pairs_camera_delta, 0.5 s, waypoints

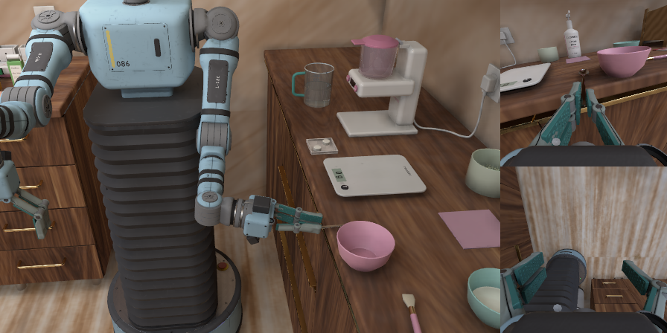R -452 126 850, 1 85 53, -100 5 -7, 120. L 137 127 990, 99 15 -4, -13 63 -77, 8. Camera 640, -1 -85 -53

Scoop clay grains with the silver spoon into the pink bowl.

R: position x=+0 y=+0 z=+0 | L: position x=+22 y=-41 z=-19 rotation rx=-4.0 ry=-4.0 rz=+6.8 grip=-8
